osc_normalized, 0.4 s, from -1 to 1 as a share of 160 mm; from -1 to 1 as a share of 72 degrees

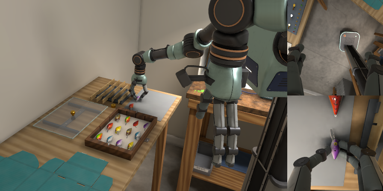R 358 -648 18, 0 0 -100, 92 -39 0, 13, tips 0 -16 145, 12 15 146, -12 14 147. L 314 326 461, 0 0 -100, 0 -100 0, 126, tips 0 75 145, 12 -74 147, -12 -74 147. Base. Camera 504 750 763, -11 -88 -46, -99 9 7

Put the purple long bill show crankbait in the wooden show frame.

[0.005, 0.041, 0.193, 0.000, 0.000, 0.000, 0.99, 0.000, 0.000, 0.000, 0.000, 0.000, 0.000, 0.000, 0.000, 0.000, 0.002, 0.000, -0.001, 0.000, 0.000, 0.000, -1.00, 0.000, 0.000, 0.000, 0.000, 0.000, 0.000, 0.000, 0.000, 0.000, 0.000, 0.000, 0.000]
